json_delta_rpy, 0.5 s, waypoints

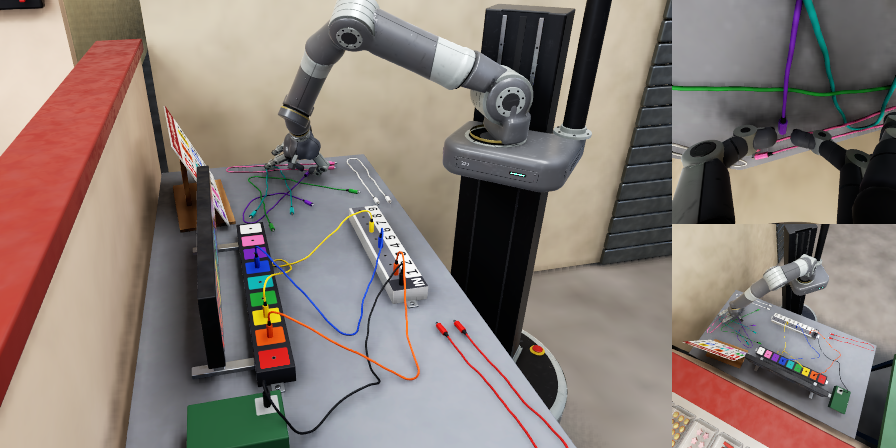R 17 -608 820, -44 -22 -87, 22 -97 13, 16, tips 0 -21 158, 30 125 157, 0 18 160, -30 125 157. Base. Camera 1370 367 1535, -74 -47 -48, -53 85 -1

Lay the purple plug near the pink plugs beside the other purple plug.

{"arm": {"position": {"x": -0.8, "y": -0.7, "z": -11.6}, "rotation": {"roll": -0.2, "pitch": -0.1, "yaw": 0.0}, "grip": 0.11, "thumb": {"thumb_x": 0.0, "thumb_y": -0.1, "thumb_z": 0.1}, "index": {"index_x": 0.0, "index_y": 0.6, "index_z": -0.8}, "middle": {"middle_x": 0.0, "middle_y": 0.2, "middle_z": 0.1}}}
